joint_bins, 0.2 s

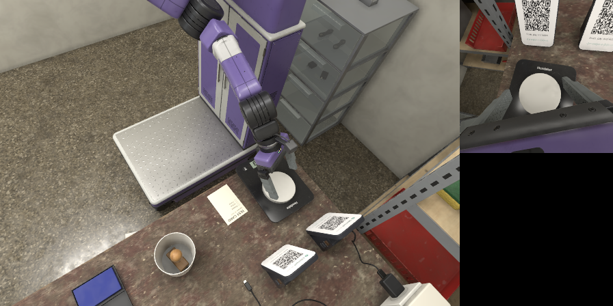R joints 31 -57 -98 74 143 63 -40, 53 661 74, -19 48 -86, 93 36 0, 110. Torso joints 476. Camera 446 834 823, -35 -38 -85, -82 57 8

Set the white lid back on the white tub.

129 129 129 126 128 126 128 255 128
